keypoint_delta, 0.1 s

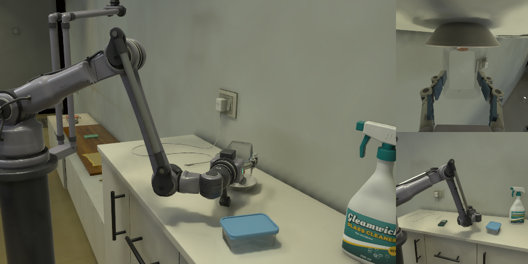R 126 314 945, 37 1 93, -93 0 37, 68. Camera 407, 1 25 97, 100 -3 0

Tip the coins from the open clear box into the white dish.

R499514495494477501502476497
